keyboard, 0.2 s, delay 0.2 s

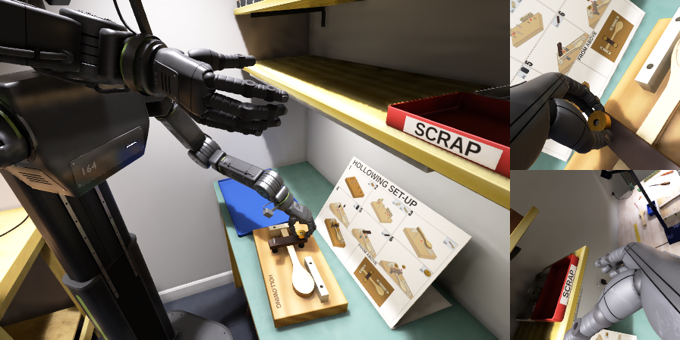R 3 58 309, 92 16 35, 29 30 -91, 81, tips 13 -10 103, 18 89 104, 3 90 105, -11 90 102, -24 88 86. L 98 603 627, 0 100 1, -98 0 21, 22, tips 14 -22 104, 20 -56 105, 5 -58 105, -8 -34 55, -18 -33 50. Base. Camera 703, -4 49 87, 100 8 0

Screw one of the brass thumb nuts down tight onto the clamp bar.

R> w1 L> d1 w1 e24 x16 index 1 -1 0 ring 0 0 -1 little 0 0 -1
